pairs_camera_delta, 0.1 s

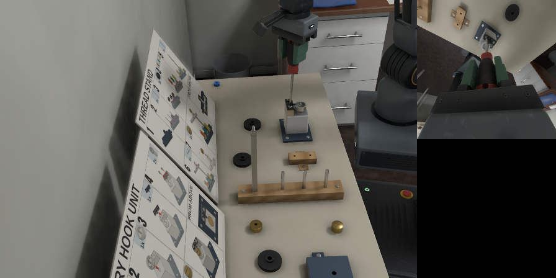R 205 -206 1104, 6 79 61, -66 -43 62, 32. Base. Camera 807, -8 -77 -63

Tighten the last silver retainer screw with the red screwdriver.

position x=+0 y=-6 z=-3 rotation rx=+0.3 ry=-3.0 rz=-2.9 grip=-10 | base forward=+0 left=+0 turn_left=+0.0
